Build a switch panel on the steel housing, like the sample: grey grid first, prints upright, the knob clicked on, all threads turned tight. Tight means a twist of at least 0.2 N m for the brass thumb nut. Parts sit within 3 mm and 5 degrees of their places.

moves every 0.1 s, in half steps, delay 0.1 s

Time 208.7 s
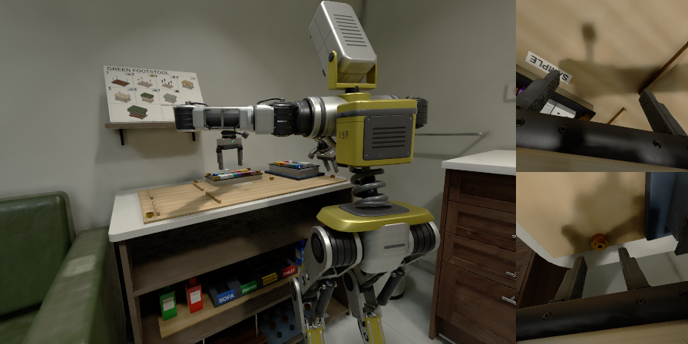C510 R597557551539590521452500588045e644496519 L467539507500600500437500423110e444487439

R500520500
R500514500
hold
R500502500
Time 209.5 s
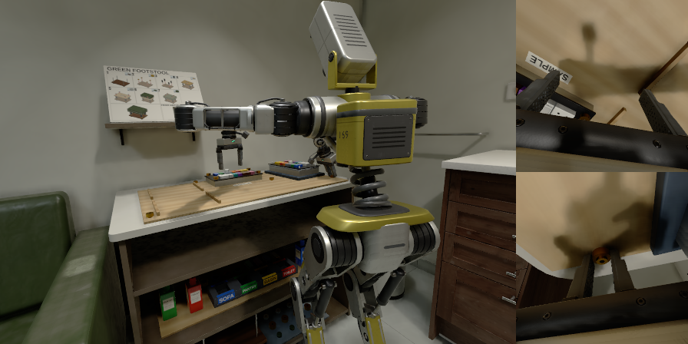C510 R597563551539590521452500588023e643499518 L467539507500600500437500423110e444487439

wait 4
R500490500
R500480500498500504500
R497464497489500521500
R493456491476500542500
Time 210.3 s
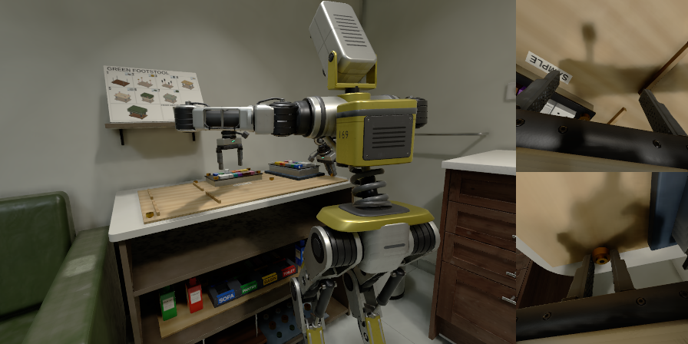C510 R597561551536591519452500588023e644498518 L467539507500600500437500423110e444487439

R492468488467500560500
R489486485462500571500
R489496485459500574500
R489496485459500574500
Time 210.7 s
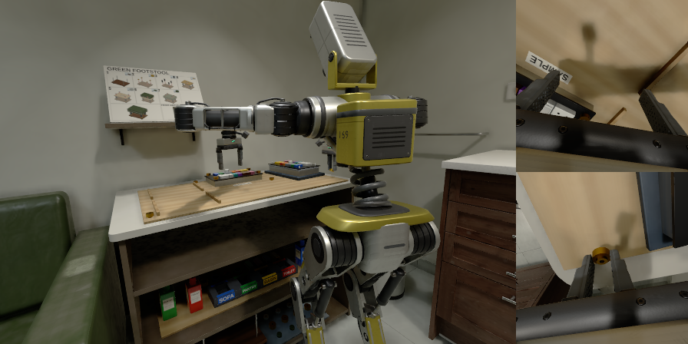C510 R595555548491599495452500588023e659498513 L467539507500600500437500423110e444487439

R489496485459500574500
R491494485461502575500
R492498488461500575500
R494504489463500569500
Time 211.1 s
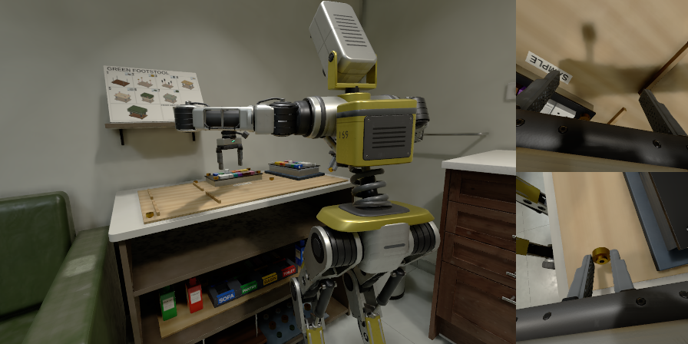C510 R593554545441574468453500588023e668508506 L467539507500600500437500423110e444487439

R495516491472500551500
R496522494483500530500
R497516497492500514500
hold
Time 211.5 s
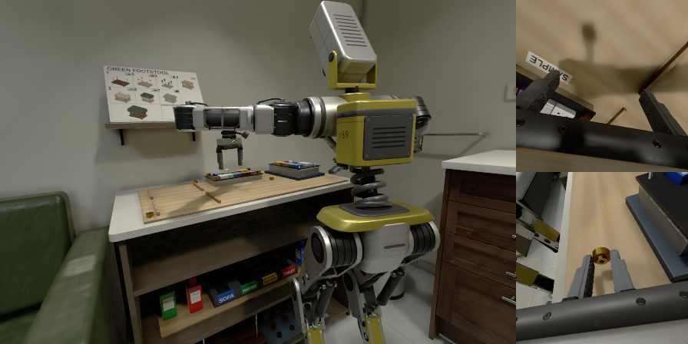C510 R592557544422545458453500588023e666519503 L467539507500600500437500423110e444487439

hold
R500500500
hold
R500504500
R500506500
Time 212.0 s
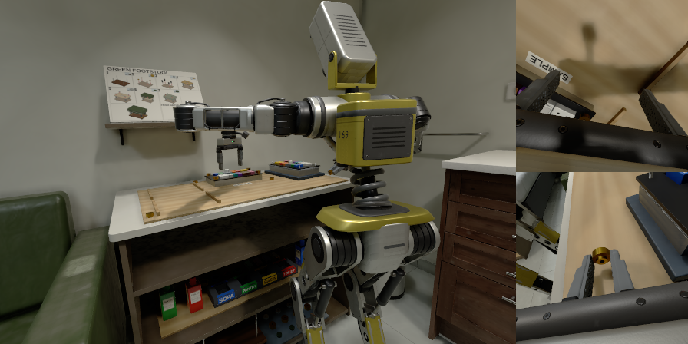C510 R592558544421543457453500588023e666520503 L467539507500600500437500423110e444487439

R500510500
R500512500500498500500
R500512500
R500512500
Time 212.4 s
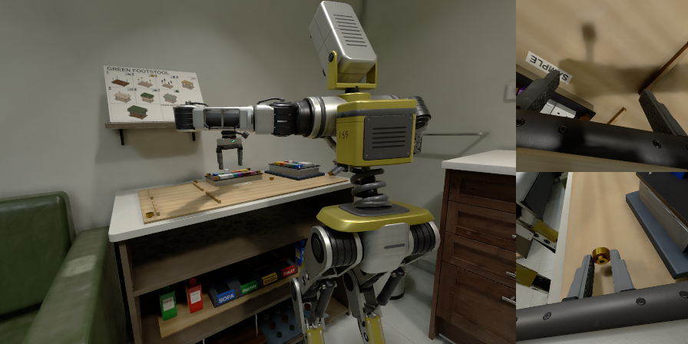C510 R592559544421544457453500588023e665521503 L467539507500600500437500423110e444487439

R501512498
R501510498
R500510500
R500508500
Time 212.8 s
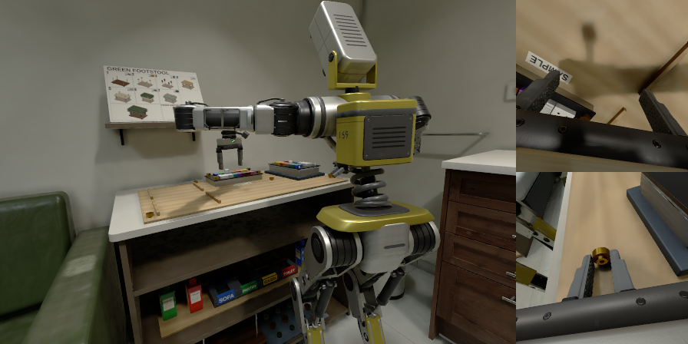C510 R592562543421544457452500588023e664522503 L467539507500600500437500423110e444487439

R500504500
hold
hold
R500502500501500498521
hold
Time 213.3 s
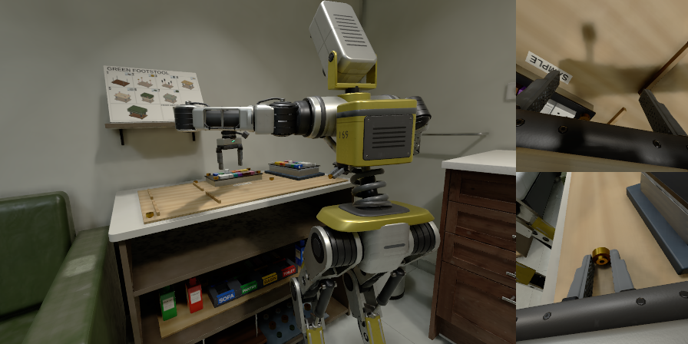C510 R592563543421543457452500588023e664522503 L467539507500600500437500423110e444487439

hold
hold
R500498500
R500492500
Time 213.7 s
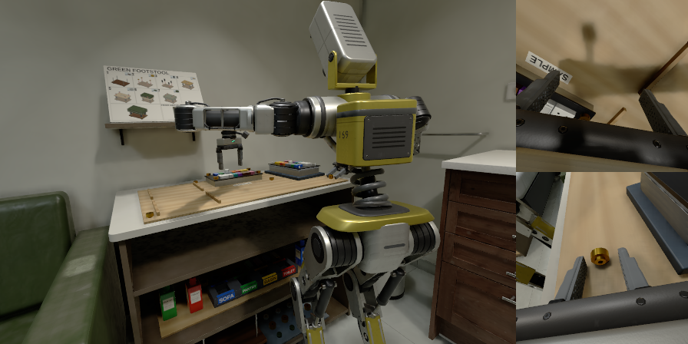C510 R592563543421544457452500588044e664522503 L467539507500600500437500423110e444487439

R500480500
R500460500
R500450500
R500454500
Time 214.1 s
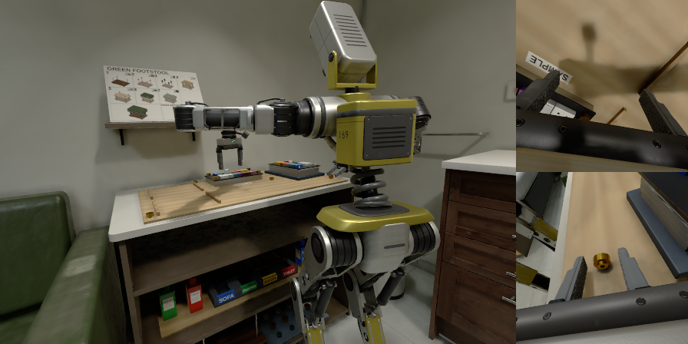C510 R592559543421544457452500588044e665520503 L467539507500600500437500423110e444487439

R500468500e506484500
R500484500e502490501
Re502492501
hold
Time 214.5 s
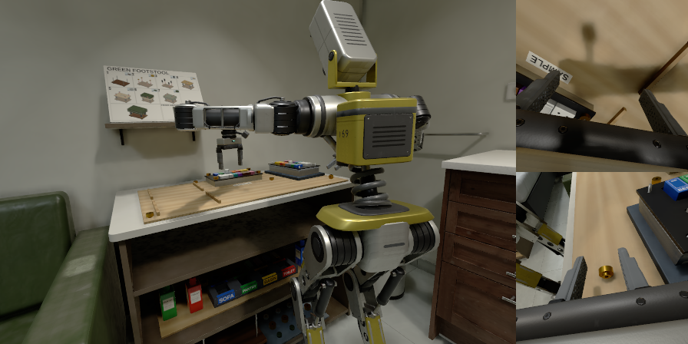C510 R592551543421544457452500588044e667517503 L467539507500600500437500423110e444486439

hold
R498486499505500493500
R498476499509500482500
R496480498519500465500
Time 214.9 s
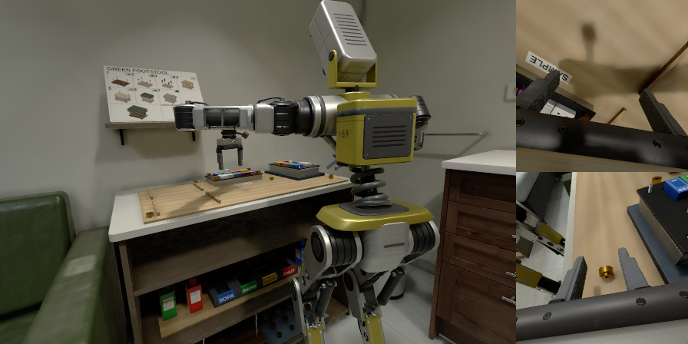C510 R592550543422546457452500588044e668516503 L467539507500600500437500423110e444486439

R494490498528500447500
R494498498535500436500
R498504499538500433500
R500506500539500432500
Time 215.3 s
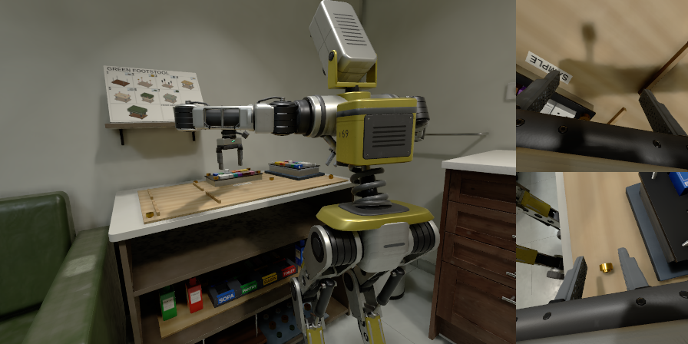C510 R591548543445577469452500588044e669506505 L467539507500600500437500423110e444486439

R500502500537500431500
R500498500537502431500
R501498503539502432500
R501502503536500433500
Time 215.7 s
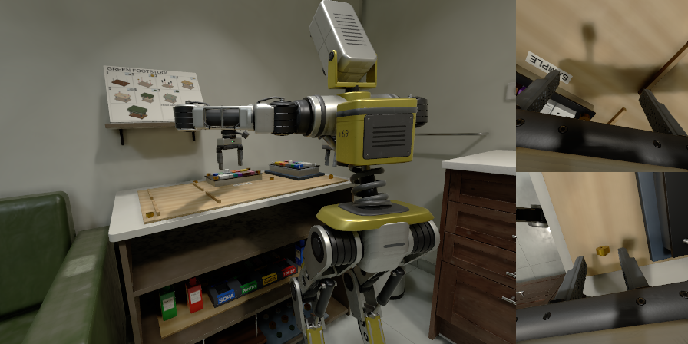C510 R591548543492600495452500588044e660496513 L467539507500600500437500423110e444486439

R502506501533500440500
R500516500525500456500e431480521
R500524500513500473500e455480510
R500516500e479486504
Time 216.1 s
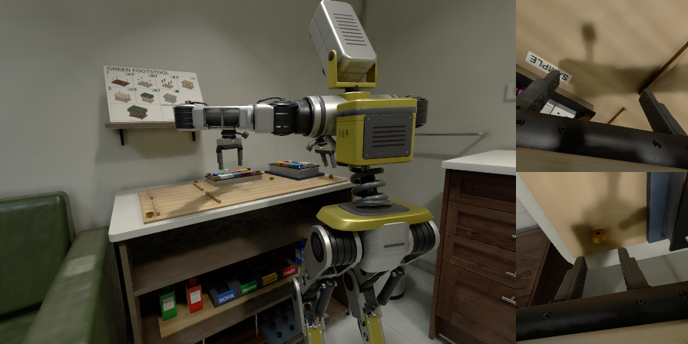C510 R591550543534592519452500588044e643491519 L467539507500600500437500423110e444486439

R500506500501500498500
hold
hold
R499510497
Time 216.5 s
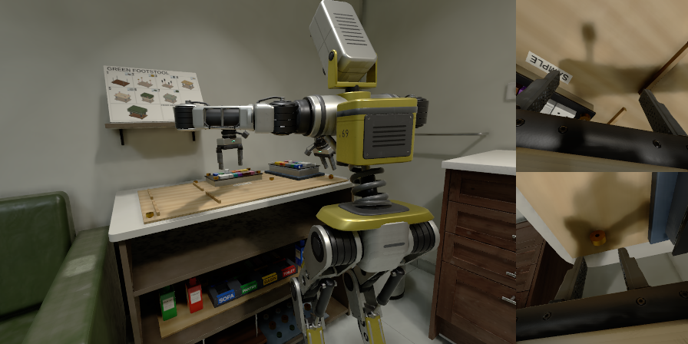C510 R591552543538590521452500588044e640489520 L467539507500600500437500423110e444486439

R499520497
R501530498
R501536498
R499536497
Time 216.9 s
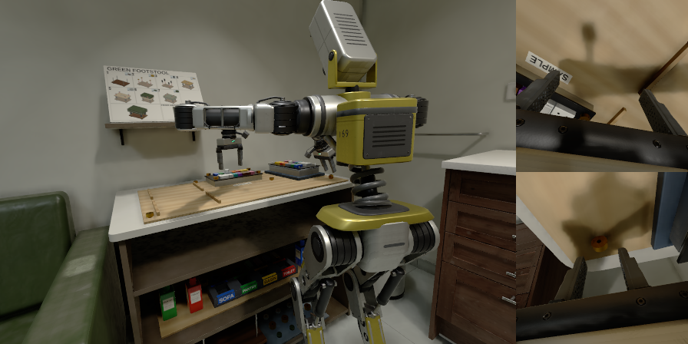C510 R591556543538590521452500588044e640491520 L467539507500600500437500423110e444486439

R500530500
R500522500
R500516500
R500508500
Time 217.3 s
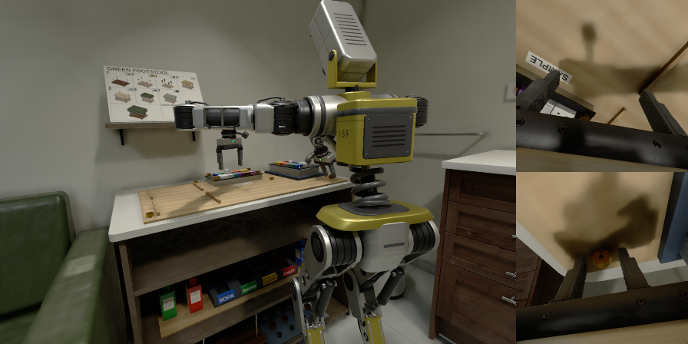C510 R591562542538590521452500588044e639494520 L467539507500600500437500423110e444486439

hold
hold
R500500500500500500460
R500500500500500500460
R500500500500500500460
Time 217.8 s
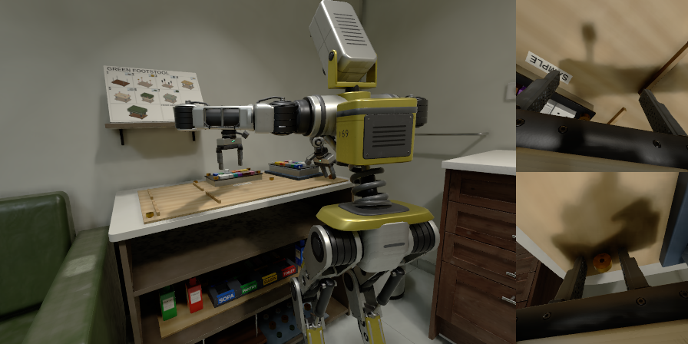C510 R591563542538590521452500588044e639495520 L467539507500600500437500423110e444486439

R500500500500500500478
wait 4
R500490500
R500478500498500504500
R500462500490500520500
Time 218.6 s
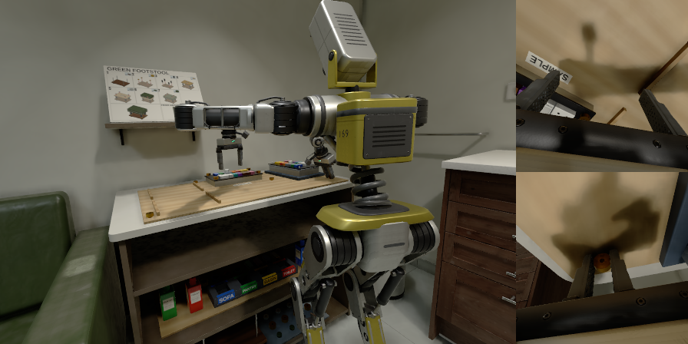C510 R591563542538590521452500588022e639495520 L467539507500600500437500423110e444486439

R498456499477500540500
R498466499468500558500
R496484498460500570500
R496494498459500574500
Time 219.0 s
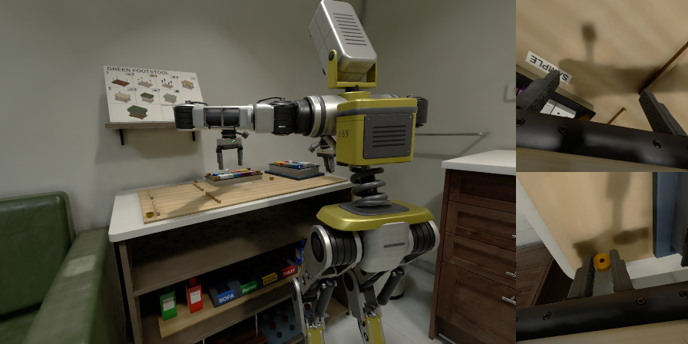C510 R591555542513599507452500588022e652493516 L467539507500600500437500423110e444486439

R497496501460500577500
R497496501460500577500
R499496502459500574500
R499498502460500572500
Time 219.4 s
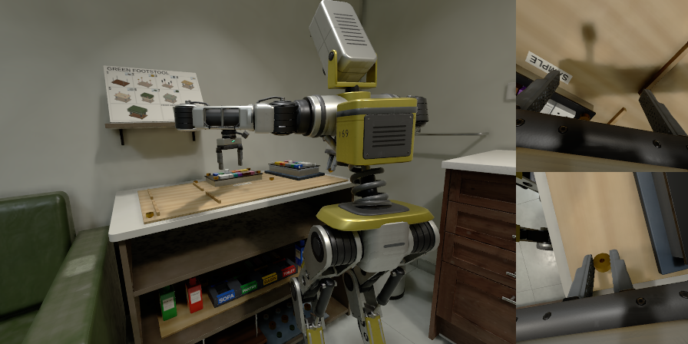C510 R590554542458588477452500588022e668502507 L467539507500600500437500423110e444486439

R502504501463500569500
R502514501472500551500
R500524500485500531500
R498518499494500515500
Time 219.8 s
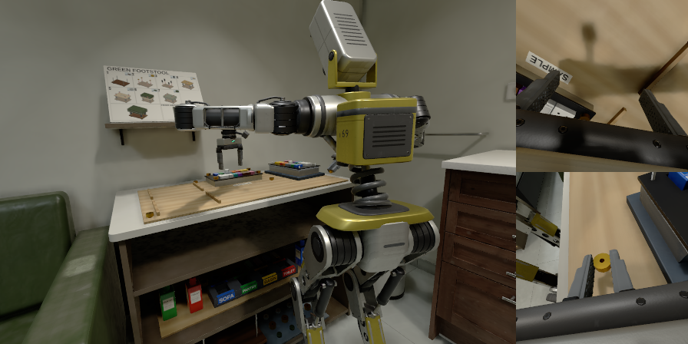C510 R591555543424550459452500588022e668515504 L467539507500600500437500423110e444486439

hold
hold
hold
R500502500
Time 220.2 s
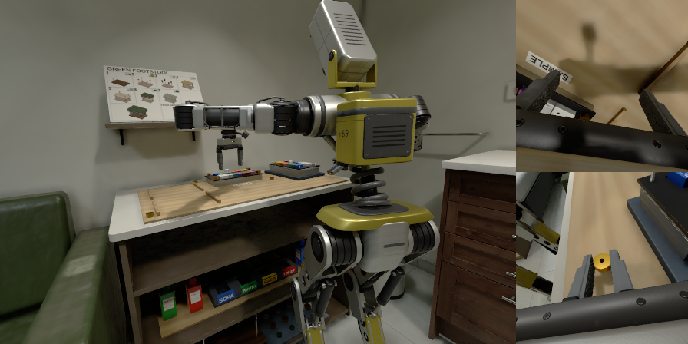C510 R591557543421544457452499588022e666518503 L467539507500600500437500423110e444486439

R500506500
R500508500
R500510500
R500512500
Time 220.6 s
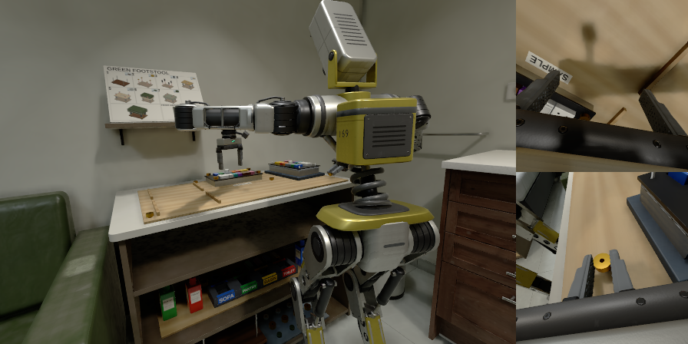C510 R591558543421544457452500588022e666518503 L467539507500600500437500423110e444486439

R500512500
R500512500
R500512500498500499500
R500510500
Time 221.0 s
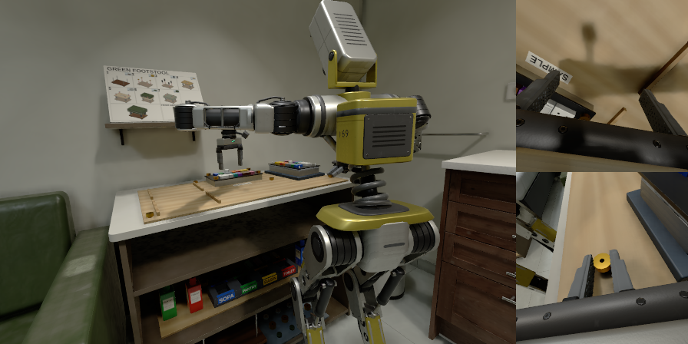C510 R591561543421544457452500588022e665519503 L467539507500600500437500423110e444486439

R500508500
R501506498
hold
hold
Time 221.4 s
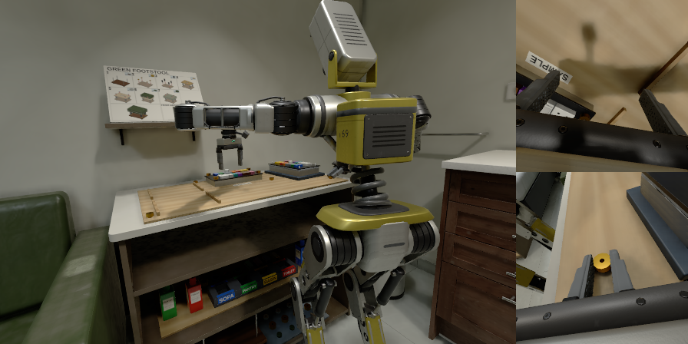C510 R591562543421543457453500588022e664520503 L467539507500600500437500423110e444486439

R500504500501498498522
hold
hold
hold
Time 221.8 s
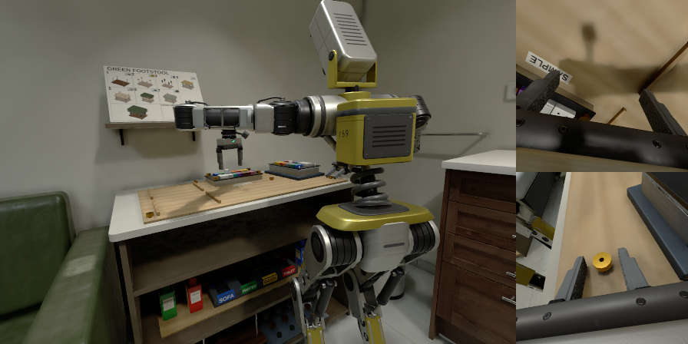C510 R591563543421544457452500588044e664520504 L467539507500600500437500423110e444486439

R500496500
R500490500
R501480498502498496500
R502466496511488485500
R502458496521474470500
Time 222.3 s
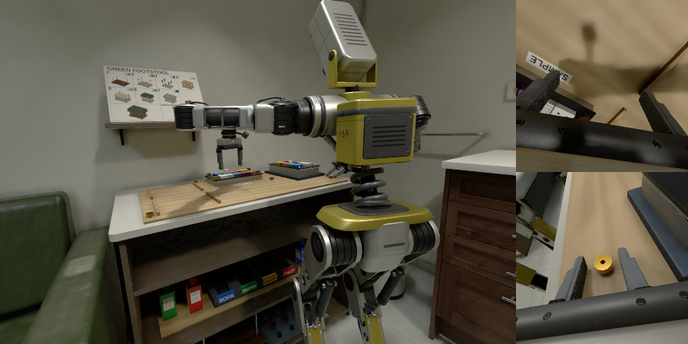C510 R591561543422545456451500587044e665519504 L467539507500600500437500423110e444486439

R502464494530464458500
R502476494536460454500e478438532
R505484498542458455500
R506488502545456458500
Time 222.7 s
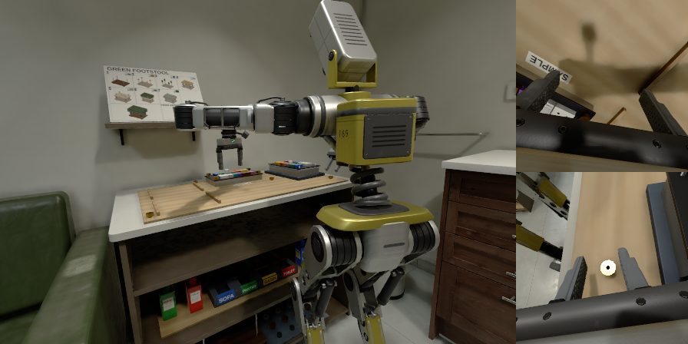C510 R591554542445569453435500576044e662507510 L467539507500600500437500423110e444486439

R503490503549456464500
R502492505552458467500
R501496507550460473500
R499504508545464480500
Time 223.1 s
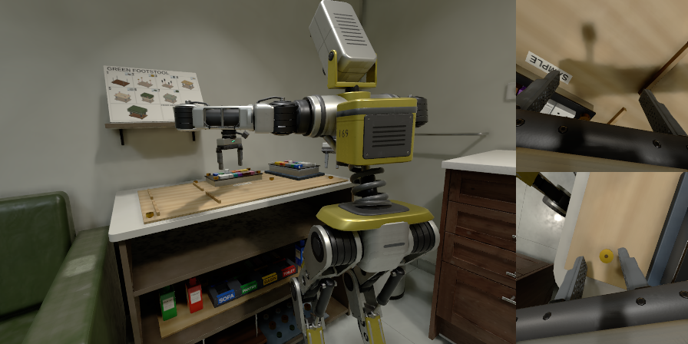C510 R592551542486596475412500547044e658498513 L467539507500600500437500423110e444486439

R500516506533476488500
R499520502520486493500
R500514500
hold
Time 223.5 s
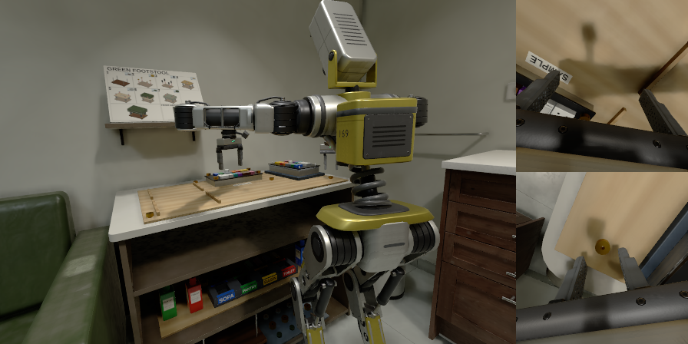C510 R592553543500600499404500529044e658496514 L467539507500600500437500423110e444486439

hold
R500514500
R500528500
R500534500
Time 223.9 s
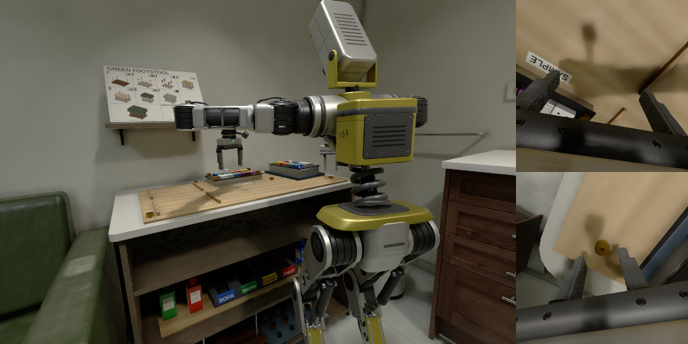C510 R592555543500600500404500529044e658496514 L467539507500600500437500423110e444486439

R500532500
R500526500
R499516502
R500508500
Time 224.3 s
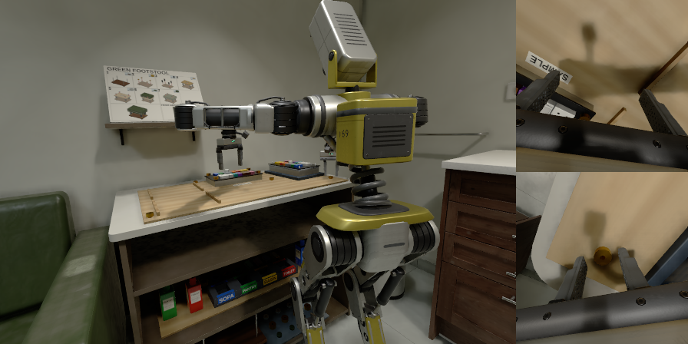C510 R592562543500600500404500529044e657499514 L467539507500600500437500423110e444486439

hold
hold
R500500500500500500460
R500500500500500500460
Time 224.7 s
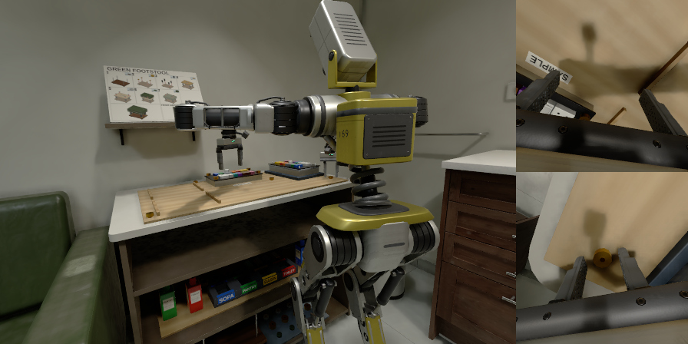C510 R592563543500600500404500529044e657500514 L467539507500600500437500423110e444486439

R500500500500500500461
hold
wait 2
R500490500
R497478503500498500500
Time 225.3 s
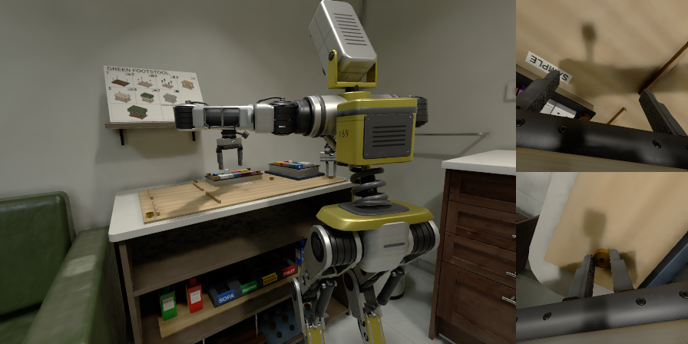C510 R592563543500600500404500529022e657500514 L467539507500600500437500423110e444486439

R489460517500488500500
R480442533500476500500
R470426552500464500500
R461418568500454500500
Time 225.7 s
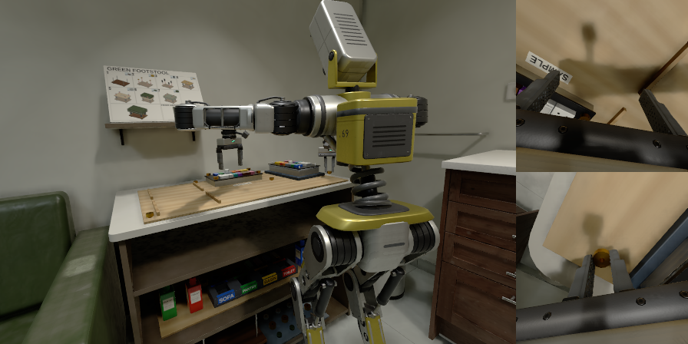C510 R590555547500600499402500520022e655496515 L467539507500600500437500423110e444486439

R455422577500448500500
R456432575502446501500
R467458560503456499500
R477482540503472499500
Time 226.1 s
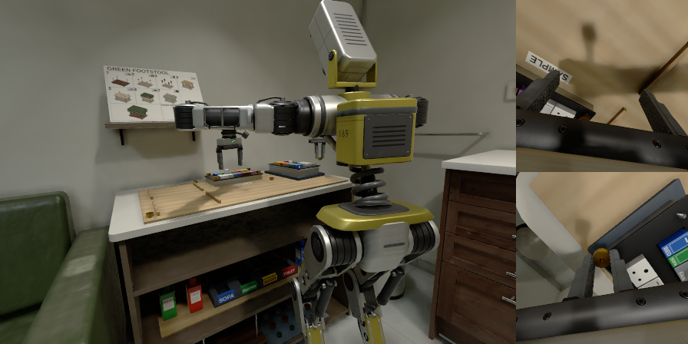C510 R582540561500600499401500488022e639489520 L467539507500600500437500423110e444486439

R489498521502486501500
hold
R500500500500500500500
hold
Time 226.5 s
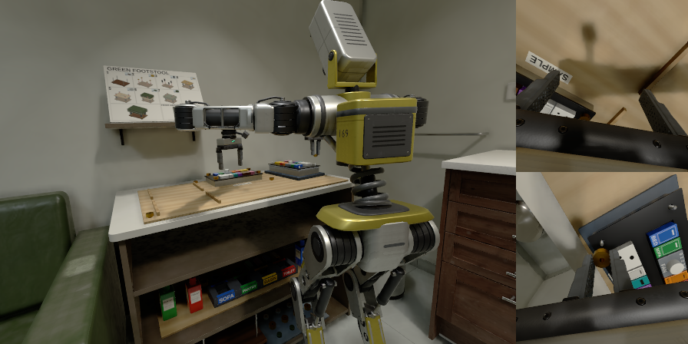C510 R578536568500600500405500470022e632487520 L467539507500600500437500423110e444486439

R500500500
R502502501
R500510500
R501518498
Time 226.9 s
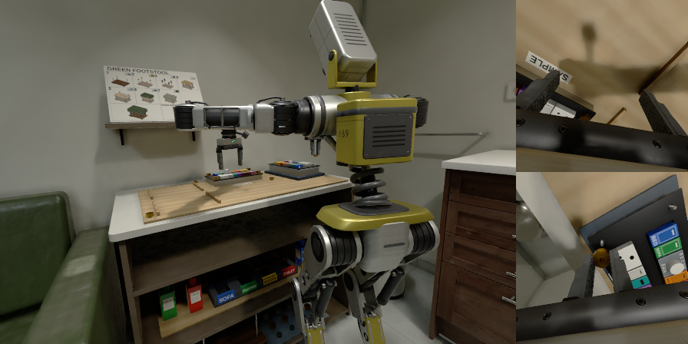C510 R578536568500600500405500470022e632487520 L467539507500600500437500423110e444486439

R501528498
R500534500
R500532500
R500526500
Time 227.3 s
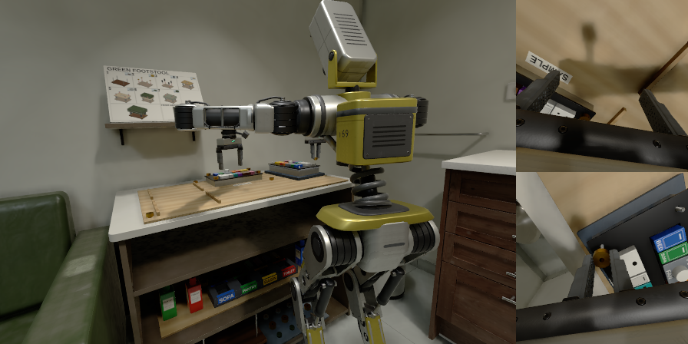C510 R578541568500600500405500470022e632490520 L467539507500600500437500423110e444486439

R500520500
R500516500
R500512500
R500508500
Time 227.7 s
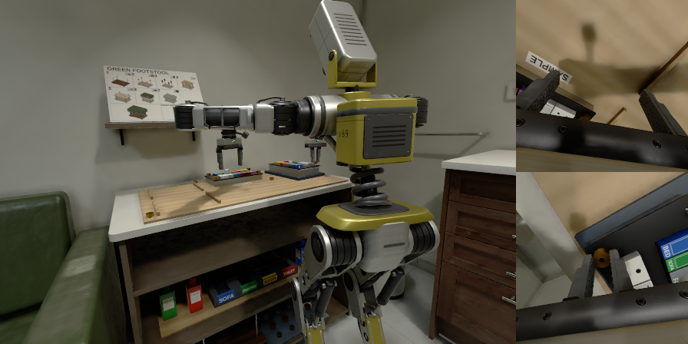C510 R578546568500600500405500470022e632492520 L467539507500600500437500423110e444486439

hold
hold
R500504500500548500505
R500504500500598500500
